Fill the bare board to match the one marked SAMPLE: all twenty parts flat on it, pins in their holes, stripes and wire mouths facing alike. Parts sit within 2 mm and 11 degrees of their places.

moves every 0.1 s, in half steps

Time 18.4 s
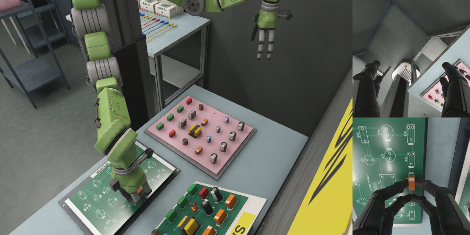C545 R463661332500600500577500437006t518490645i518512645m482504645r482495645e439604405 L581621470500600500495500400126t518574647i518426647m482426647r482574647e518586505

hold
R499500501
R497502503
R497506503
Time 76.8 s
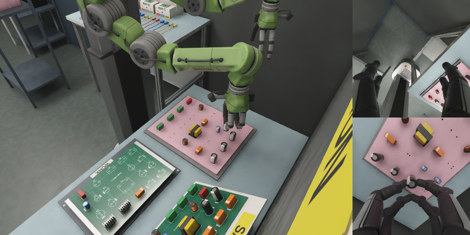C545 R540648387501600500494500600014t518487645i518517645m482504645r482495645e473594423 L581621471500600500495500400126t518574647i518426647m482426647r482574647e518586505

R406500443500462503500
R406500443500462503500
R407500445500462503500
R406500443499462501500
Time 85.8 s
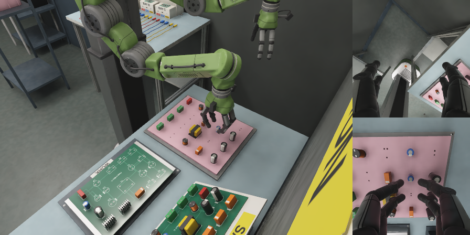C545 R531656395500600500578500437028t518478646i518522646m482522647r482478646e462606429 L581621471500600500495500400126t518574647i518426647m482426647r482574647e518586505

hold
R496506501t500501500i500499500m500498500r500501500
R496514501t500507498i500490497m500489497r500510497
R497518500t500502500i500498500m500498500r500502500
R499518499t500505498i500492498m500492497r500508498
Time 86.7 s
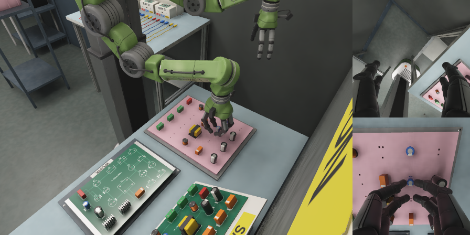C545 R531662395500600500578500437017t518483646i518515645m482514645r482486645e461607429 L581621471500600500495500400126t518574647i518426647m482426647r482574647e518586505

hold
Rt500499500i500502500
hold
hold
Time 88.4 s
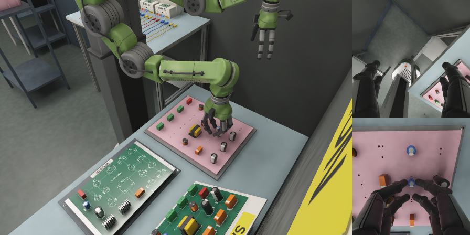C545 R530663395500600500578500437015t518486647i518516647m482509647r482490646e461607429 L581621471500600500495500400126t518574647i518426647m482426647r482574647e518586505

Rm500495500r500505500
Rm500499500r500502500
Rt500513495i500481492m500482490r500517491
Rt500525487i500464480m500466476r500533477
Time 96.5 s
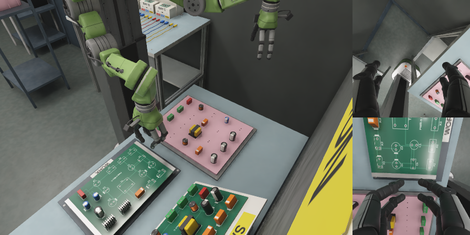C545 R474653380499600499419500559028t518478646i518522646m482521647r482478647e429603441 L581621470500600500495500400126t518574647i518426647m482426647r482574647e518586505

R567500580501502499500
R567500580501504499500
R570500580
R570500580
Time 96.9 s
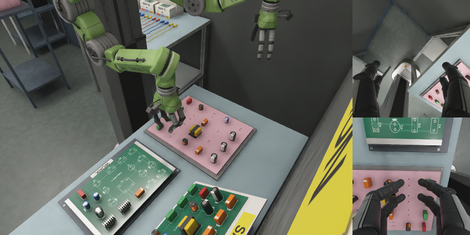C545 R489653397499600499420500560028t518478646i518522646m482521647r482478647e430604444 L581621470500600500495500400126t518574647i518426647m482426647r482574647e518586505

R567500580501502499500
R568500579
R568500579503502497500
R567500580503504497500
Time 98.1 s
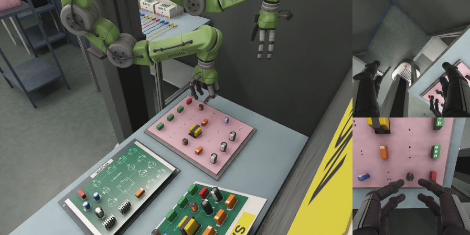C545 R522656435500600500422500563028t518478646i518522646m482521647r482478647e447606444 L581621471500600500495500400126t518574647i518426647m482426647r482574647e518586505

hold
R499498499500502500500
hold
R499502501
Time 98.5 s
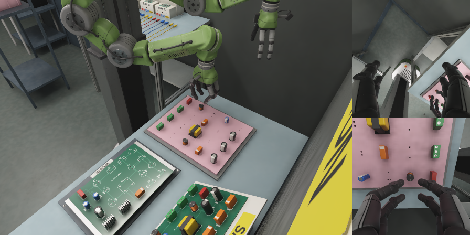C545 R522655434500600500422500563028t518478646i518522646m482522647r482478647e447606444 L581621471500600500495500400126t518574647i518426647m482426647r482574647e518586505

R499518499
R499534496
R497538497
R497532500
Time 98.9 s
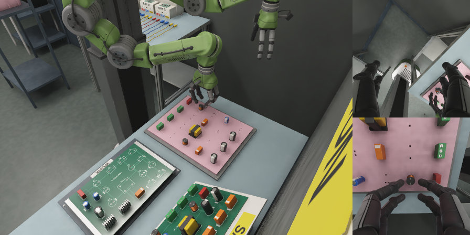C545 R522662434499600500422499563028t518478646i518522646m482522647r482478647e447608444 L581621471500600500495500400126t518574647i518426647m482426647r482574647e518586505

R497518500
hold
hold
hold
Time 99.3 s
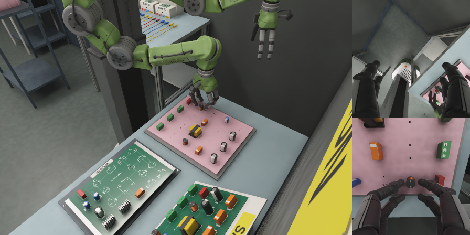C545 R522664434500600500422500563028t518478646i518522646m482522647r482478647e446608444 L581621471500600500495500400126t518574647i518426647m482426647r482574647e518586505

hold
hold
R497500497
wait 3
Rt500505500i500495500m500495500r500505500
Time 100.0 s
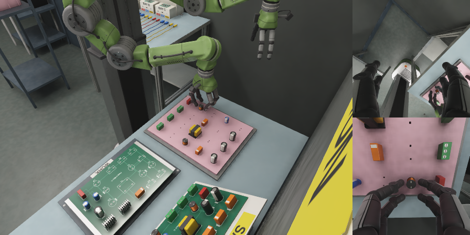C545 R522664434500600500422500563028t518478646i518522646m482522647r482478647e446608444 L581621471500600500495500400126t518574647i518426647m482426647r482574647e518586505

hold
Rt500505500m500495500r500505500
Rt500505500i500495500m500495500r500505500
Rt500505500i500495500m500495500r500505500
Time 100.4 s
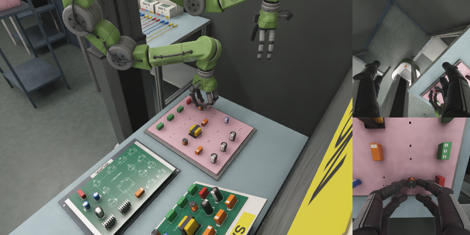C545 R522664434500600500422500563018t518484647i518518647m482516647r482484647e446608444 L581621471500600500495500400126t518574647i518426647m482426647r482574647e518586505

Rt501500500i500499500m500495500r500505500
Rt500499500m500495500r500505500
Ri500500499m500495500r500505500
Rm500495500r500505500
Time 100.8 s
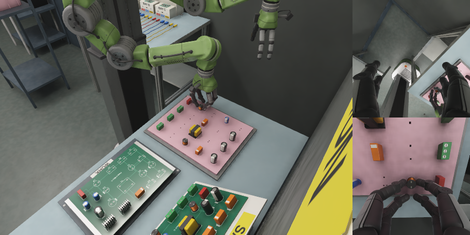C545 R522664434500600500422500563018t518483647i518517647m482510647r482490647e446608444 L581621471500600500495500400126t518574647i518426647m482426647r482574647e518586505

Rm500495500r500505500
Rt500502500m500497500r500503500
Rt500514494i500482493m500484491r500516491
Rt500522490i500470486m500473483r500527483
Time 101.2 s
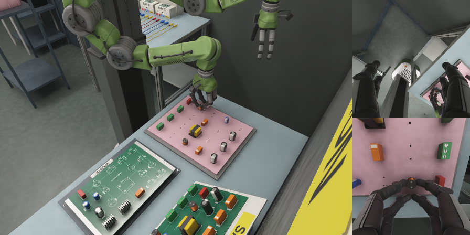C545 R522664434500600500422500563016t518485647i518517646m482506646r482494646e446608444 L581621471500600500495500400126t518574647i518426647m482426647r482574647e518586505

Rt500516492i500476489m500479487r500521487
Rt500517493i500475489m500478488r500522488
Rt500518492m500478487r500522487
Ri500474488m500477487r500523487
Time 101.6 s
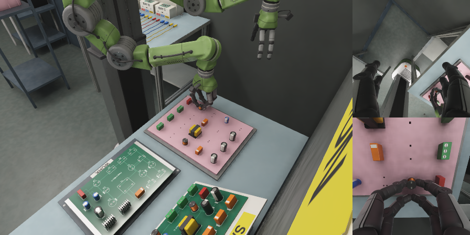C545 R522664434500600500422500563013t518486646i518516646m482505645r482495645e446608444 L581621471500600500495500400126t518574647i518426647m482426647r482574647e518586505

Rt500519491i500473487m500476486r500524486
Ri500472486m500475485r500525485
Rt500520490i500471485m500474484r500526484
R497488500t500521489i500470484m500473483r500527483
R499470501i500469483m500472482r500528482
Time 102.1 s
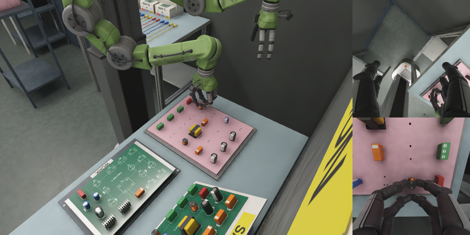C545 R522662433500600500422500563013t518487646i518516646m482505645r482495645e446608444 L581621471500600500495500400126t518574647i518426647m482426647r482574647e518586505

R492454494t500522489i500468483m500471482
R481446480i500467482m500470481r500529481
R462452459t500524487i500465480m500468478r500532478
R444466437t500527485i500461476m500465474r500535474
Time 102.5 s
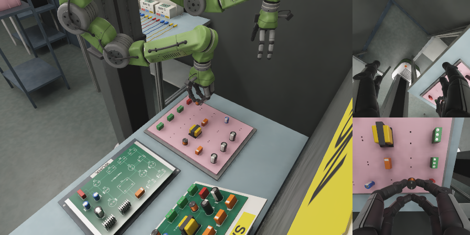C545 R517652427500600500422500563012t518487646i518515646m482505645r482495645e444606443 L581621471500600500495500400126t518574647i518426647m482426647r482574647e518586505

R433484426t500530482i500457472m500461470r500539470
R427494423t500532480i500455468m500459466r500541466
R426498421
R427500423
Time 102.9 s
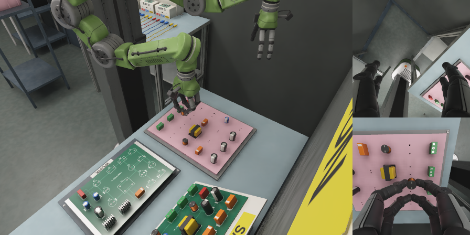C545 R502651410501600501423500563012t518487646i518515646m482504645r482495645e434605443 L581621470500600500495500400126t518574647i518426647m482426647r482574647e518586505

R426500424
R426500424
R425500425
R423500427
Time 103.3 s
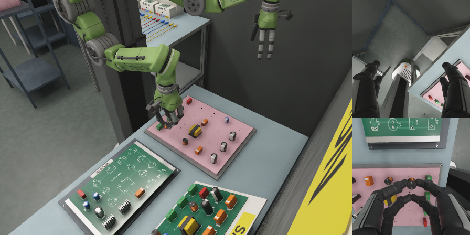C545 R486651394501600501422500563012t518487646i518515646m482504645r482495645e430604444 L581621471500600500495500400126t518574647i518426647m482426647r482574647e518586505

R423500427
R422500428
R420500430
R420500430
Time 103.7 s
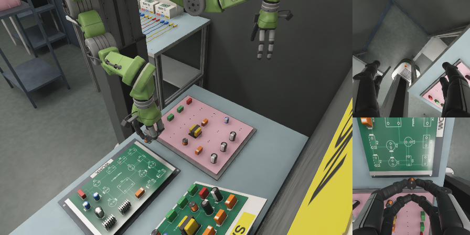C545 R470651378500600501422500563012t518487646i518515646m482504645r482495645e429603442 L581621470500600500495500400126t518574647i518426647m482426647r482574647e518586505

R420500430
R417500432
R416500434
R417500432
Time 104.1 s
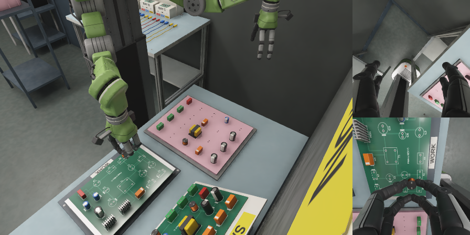C545 R452651364501600501423500563012t518487646i518515646m482504645r482495645e429602437 L581621470500600500495500400126t518574647i518426647m482426647r482574647e518586505

R416502434
R417504435
R424514442
R439528456
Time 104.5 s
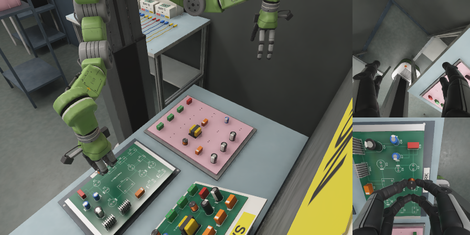C545 R436653350500600501423500563012t518487646i518515646m482504645r482495645e428601427 L581621470500600500495500400126t518574647i518426647m482426647r482574647e518586505

R461536470
R483536488
R496526498
hold
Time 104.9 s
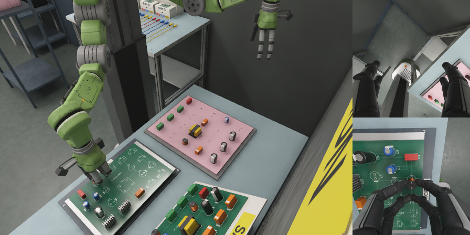C545 R432660347500600501423500563012t518487646i518515646m482504645r482495645e427602424 L581621470500600500495500400126t518574647i518426647m482426647r482574647e518586505

R500500503
hold
hold
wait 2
R500500503
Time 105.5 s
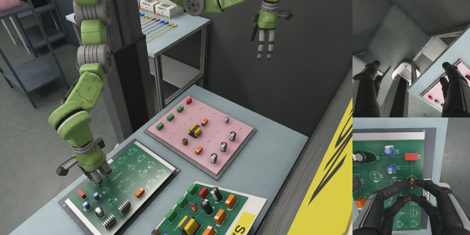C545 R433660348500600500422500563012t518487646i518515646m482504645r482495645e427603424 L581621470500600500495500400126t518574647i518426647m482426647r482574647e518586505

hold
hold
R500498503
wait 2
R497500500
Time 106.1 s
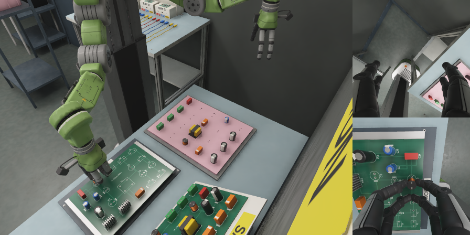C545 R433660348500600500422500563012t518487646i518515646m482504645r482495645e427603425 L581621470500600500495500400126t518574647i518426647m482426647r482574647e518586505

R496504498
R496506498
R497506500
R499508501
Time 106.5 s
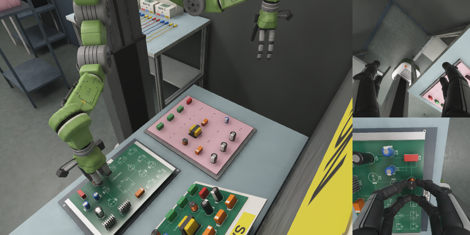C545 R432662347500600500422500563012t518487646i518515646m482504645r482495645e427603424 L581621470500600500495500400126t518574647i518426647m482426647r482574647e518586505

R500508503
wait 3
Rt500517492i500474487m500476486r500524486
Rt500499500i500499500m500499500r500501500
Ri500501500m500501500r500499500
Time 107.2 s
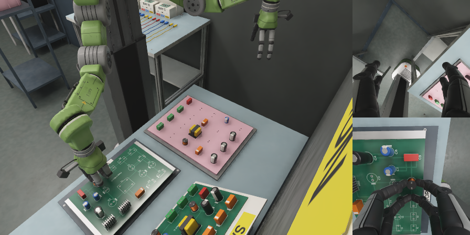C545 R432663347500600500423500563013t518486646i518516646m482505646r482495645e427603424 L581621470500600500495500400126t518574647i518426647m482426647r482574647e518586505

Rt500499500i500501500m500501500r500499500
R499500501t500499499i500501499m500501499r500499499
Rt500498499i500502499m500502499r500498499
Rt500491500i500509500m500513500r500487500
Rt500491501i500509501m500514501r500486501
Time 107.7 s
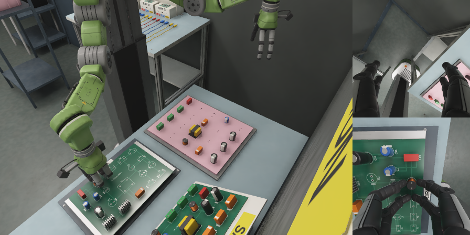C545 R432663347500600500422500563019t518483645i518518645m482508645r482492645e427603424 L581621470500600500495500400126t518574647i518426647m482426647r482574647e518586505

Rt500494501i500506501
Rt500500501i500500501m500507501r500493501
R500488503499502499500i500497500
R501470501
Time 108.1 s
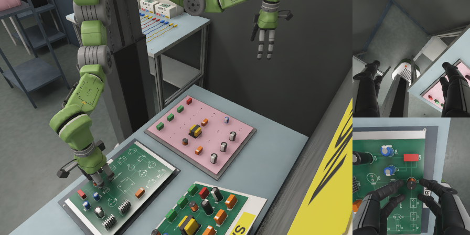C545 R432662347500600500423500564031t518477647i518524647m482522647r482478646e427603425 L581621470500600500495500400126t518574647i518426647m482426647r482574647e518586505

R518460505500510500500
R548458510501524501500
R577466512500546500500
R599480512500570500500
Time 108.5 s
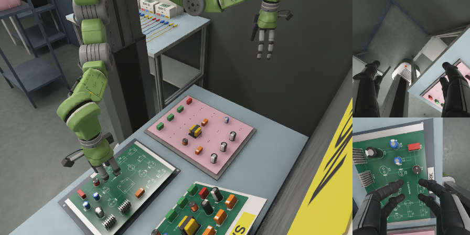C545 R442654349500600499436500577029t518478647i518523646m482522647r482478647e429602425 L581621470500600500495500400126t518574647i518426647m482426647r482574647e518586505

R607492512501584499500
R609496510501590499500
R606498510500592497500
R603498510499592499500
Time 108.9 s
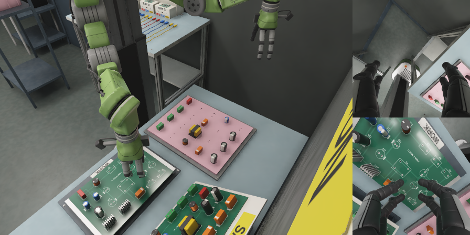C545 R466653351499600500497500600029t518478647i518523646m482522647r482477647e436603421 L581621470500600500495500400126t518574647i518426647m482426647r482574647e518586505

R600498510499590499500
R597498510500590497500
R596498512500590497500
R594498513500592497500
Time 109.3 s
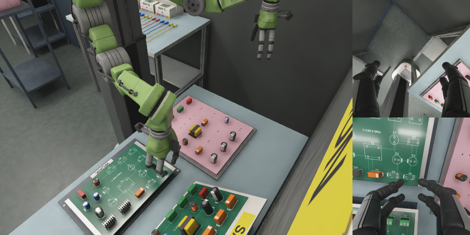C545 R487653353499600500560501580029t518478647i518523646m482522647r482477647e446603417 L581621470500600500495500400126t518574647i518426647m482426647r482574647e518586505

R591498516499592499500
R590498517499590499500
R589498518500590497500
R587498520500588497500
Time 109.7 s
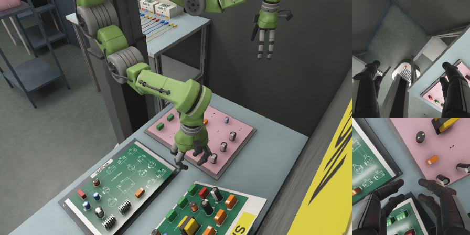C545 R508653356499600500597501525029t518478647i518523646m482522647r482477647e456601413 L581621470500600500495500400126t518574647i518426647m482426647r482574647e518586505

R581498520500572497500
R572500518499548499500
R552504514499526499500
R529512511500512497500
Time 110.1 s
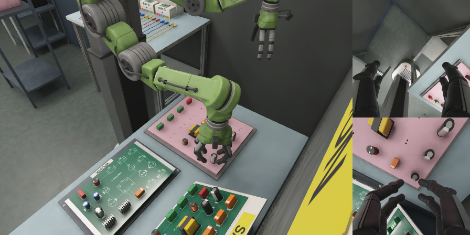C545 R522653360499600500599501487029t518478647i518523646m482522647r482477647e466597411 L581621470500600500495500400126t518574647i518426647m482426647r482574647e518586505

R510514505
hold
R497500500
hold
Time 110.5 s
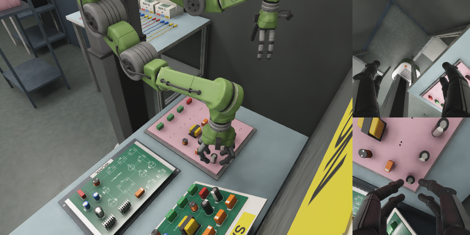C545 R525656361500600500599500484029t518478647i518523646m482522647r482477647e467597411 L581621470500600500495500400126t518574647i518426647m482426647r482574647e518586505

hold
hold
hold
R497498500
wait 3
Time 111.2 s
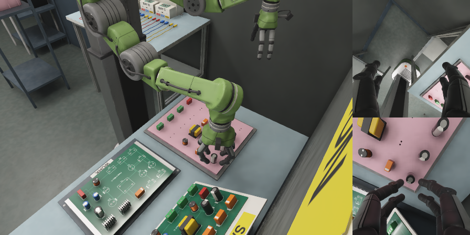C545 R525656360500600500599500484029t518478647i518523646m482522647r482477647e466597411 L581621470500600500495500400126t518574647i518426647m482426647r482574647e518586505

R496510501
R496522501
R496524501
R499518501
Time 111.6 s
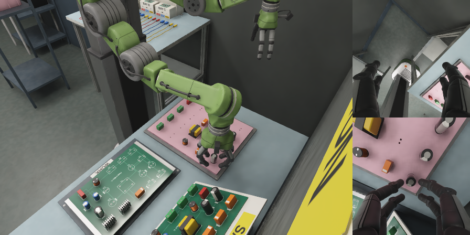C545 R525660360500600500599500484029t518478647i518523646m482522647r482477647e466597411 L581621470500600500495500400126t518574647i518426647m482426647r482574647e518586505

R497510503
hold
hold
hold
Rt500504500i500498500m500497500r500503500
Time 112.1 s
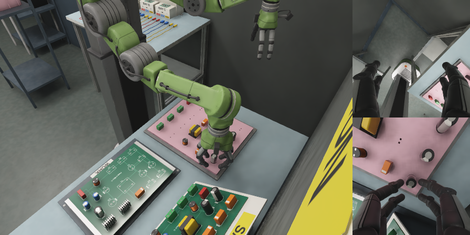C545 R525661360500600500599500484029t518478647i518523646m482522647r482477647e466598411 L581621471500600500495500400126t518574647i518426647m482426647r482574647e518586505

Rt500506500i500495500m500495500r500505500
Rt500506500m500495500
Rt500506500i500495500m500495500r500505500
Rt500506500i500495500m500495500r500505500
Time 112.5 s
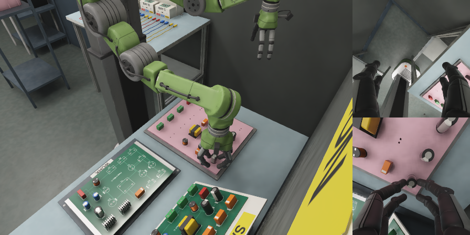C545 R525661360500600500599500484019t518484647i518519647m482517647r482483647e466598411 L581621470500600500495500400126t518574647i518426647m482426647r482574647e518586505

Rt500501499i500500499m500495500r500505500
Ri500500499m500495500r500505500
Rm500495500r500505500
Rm500495500r500505500
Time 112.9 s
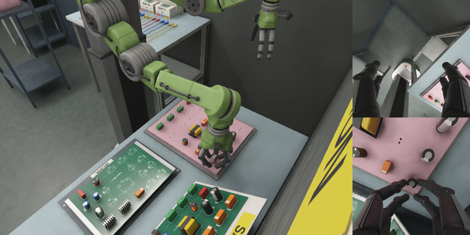C545 R525661360500600500599500484020t518484647i518520646m482511647r482489647e466598411 L581621470500600500495500400126t518574647i518426647m482426647r482574647e518586505

Ri500500501m500495500r500505500
Rm500494500r500505500
Rm500495500r500505500
Rt500513495i500481492m500483491r500517491
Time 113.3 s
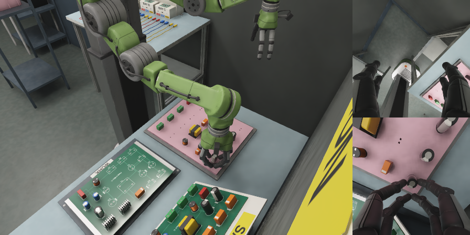C545 R525661360500600500599500484020t518484646i518520647m482506647r482493647e466598411 L581621470500600500495500400126t518574647i518426647m482426647r482574647e518586505

Rt500526487i500463480m500467477r500533477
Rt500534480i500453468m500457463r500543463
Rt500533480r500542465
hold
hold
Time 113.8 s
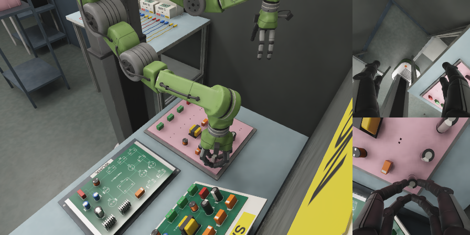C545 R525661360500600500599500484014t518487646i518518646m482504645r482495645e466598411 L581621470500600500495500400126t518574647i518426647m482426647r482574647e518586505

R500480500
R496458498500496500500
R482446492500484500500
R464446485500468500500
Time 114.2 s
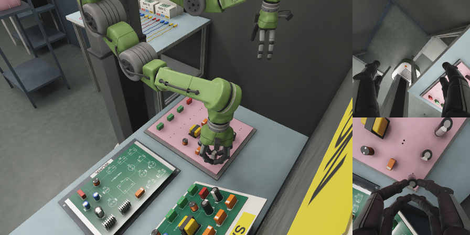C545 R523654360500600500599500489014t518487646i518518646m482504645r482495645e465597411 L581621470500600500495500400126t518574647i518426647m482426647r482574647e518586505

R447458476500442500500
R436476470501418501500
R432490468501406501500
R430498470499404501500
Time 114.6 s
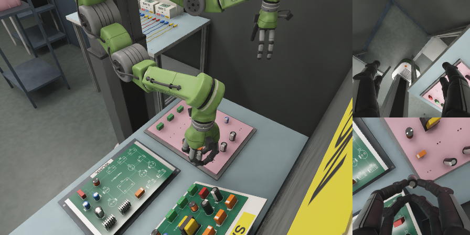C545 R511648353501600500591499543014t518487646i518518646m482504645r482495645e459598410 L581621471500600500495500400126t518574647i518426647m482426647r482574647e518586505

R430500472499404501500
R429498477500404503500
R428498479501404501500
R426500479500404500500
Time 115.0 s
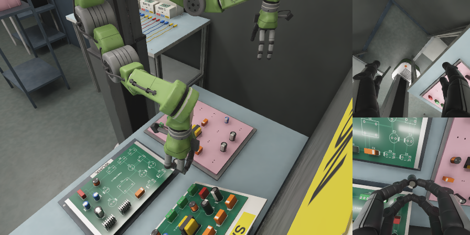C545 R496648348500600500540500592014t518487646i518518646m482504645r482495645e452598410 L581621470500600500495500400126t518574647i518426647m482426647r482574647e518586505

R423500479499404501500
R421498481499404501500
R419498480500404500500
R414500479501404501500
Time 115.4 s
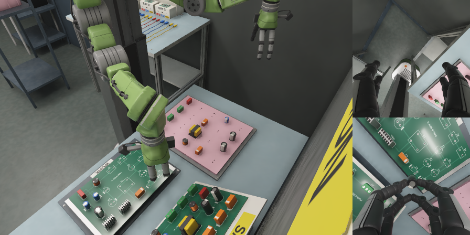C545 R479648343501600500470500595014t518487646i518518646m482504645r482495645e444598411 L581621470500600500495500400126t518574647i518426647m482426647r482574647e518586505

R412500479500404503500
R410498477499404501500
R409500476499404501500
R410508475499410501500
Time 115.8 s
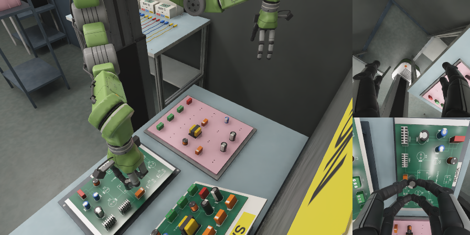C545 R460648337500600500415500552014t518487646i518518646m482504645r482495645e437596411 L581621470500600500495500400126t518574647i518426647m482426647r482574647e518586505

R419522475500428500500
R436532478500452500500
R464536488499476501500
R489532497
